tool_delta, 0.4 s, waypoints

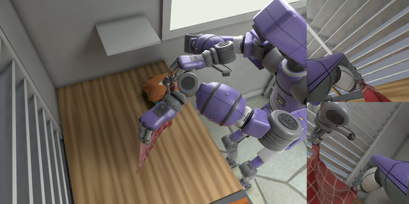R 77 659 635, -58 80 -12, -79 -59 -16, 0, tips 13 42 125, 21 48 125, 4 50 126, -12 46 122. L -35 659 380, -31 91 -28, 68 42 60, 0, tips 15 -40 125, 22 -50 126, 4 -47 126, -12 -47 122. Base. Camera 1823, 0 78 62, 100 0 0

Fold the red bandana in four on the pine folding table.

R524470488510500500500t503513496i498493497m500496498r500500500 L463515501498500500500t501486495i498509497m501503498r500500500 B500500500
